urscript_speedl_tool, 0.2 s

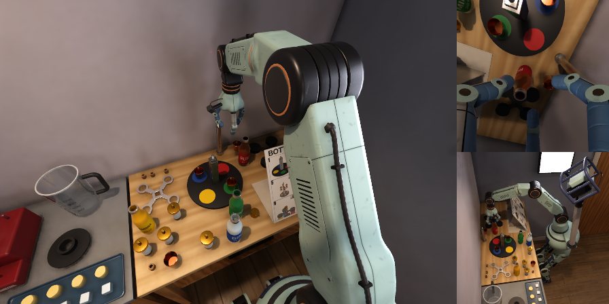R 9 461 569, 0 100 -1, -21 0 98, 56, tips 0 -36 147, 32 18 147, -31 18 147. Base. Camera 712, 0 73 68, 100 0 0

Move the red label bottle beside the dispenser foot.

speedl(in_tool([-0.208, 0.016, 0.120, -0.01, 0.04, 0.03]), a=5)
rq_move(153)
set_thumb([0.000, 0.000, 0.000])
set_index([0.000, 0.000, 0.000])
set_middle([0.000, 0.000, 0.000])
set_base([0.000, 0.000, 0.00])
